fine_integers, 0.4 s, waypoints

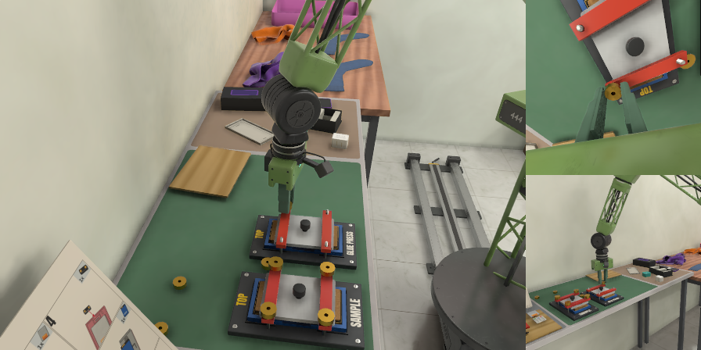R 834 -11 869, 0 0 -100, 62 78 0, 24. Base. Camera 1140 674 1470, -29 -77 -57, -94 34 0
83372,-1120,86894,-10374,-29645,-30,2369,0,0,0

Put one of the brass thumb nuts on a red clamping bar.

83366,-1126,86892,-19423,-24690,-32,1892,-15,-17,0
